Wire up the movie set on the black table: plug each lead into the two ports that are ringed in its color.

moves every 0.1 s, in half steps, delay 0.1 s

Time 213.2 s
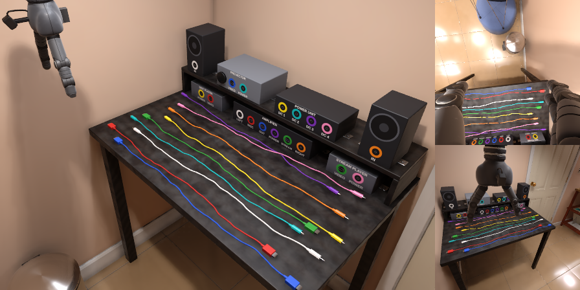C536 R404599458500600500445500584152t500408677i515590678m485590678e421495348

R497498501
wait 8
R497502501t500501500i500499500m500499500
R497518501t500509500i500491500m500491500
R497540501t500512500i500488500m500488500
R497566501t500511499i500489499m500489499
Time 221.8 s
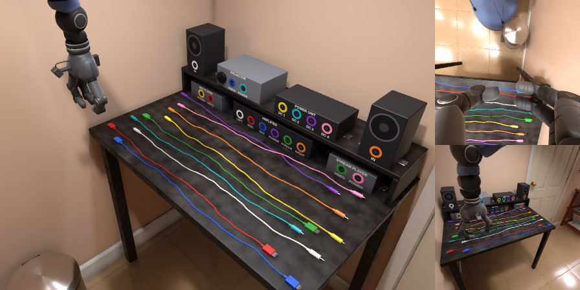C536 R408639485500600500428500570027t500475659i515524660m485524660e462493410

hold
hold
hold
hold
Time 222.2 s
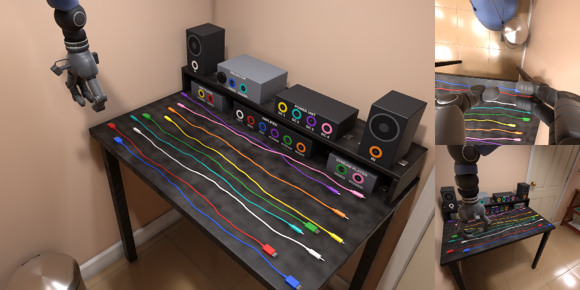C536 R408638486500600500428500569027t500475659i515524660m485524660e464493413

hold
R500498500
R497496497 B500500501
R500496494 B500500503
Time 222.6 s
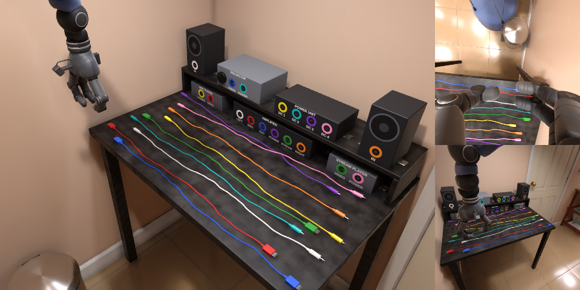C536 R409639486500600500428500569027t500475659i515524660m485524660e464493413

R503498494500502500500 B500500504
R507498496 B500500504
R509498495500502500500 B500500505
R512498492 B500500507
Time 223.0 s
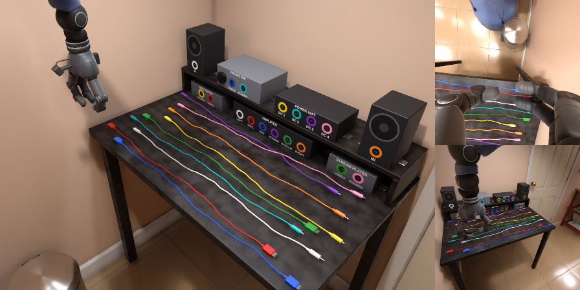C536 R408639486500600500428500569027t500475659i515524660m485524660e465493414

R513498491500504500500 B500500508
R515498490 B500500508
R516498489499504498500 B500500509
R519498489499504498500 B500500511
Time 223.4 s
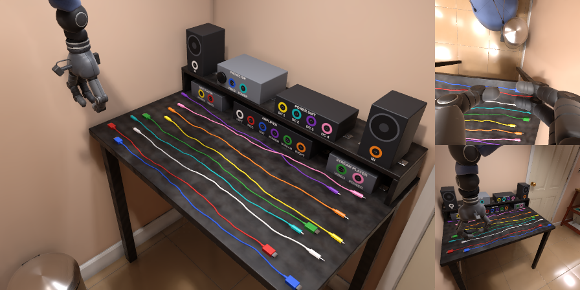C536 R408639486500600500428500569027t500475659i515524660m485524660e466493415

R521498488500504500500 B500500512
R524498485500506500500e519498485 B500500512
R526498484502506499500 B500500513
R526496485502506499500 B500500514
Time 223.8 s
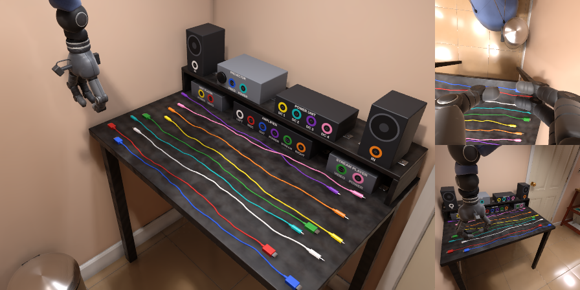C536 R408639486500600500428500569027t500475659i515524660m485524660e467493416

R529498482500506500500 B500500515
R531498482499506498500 B500500516
R532498479499506498500 B500500517
R532498480500506500500e526500479 B500500518
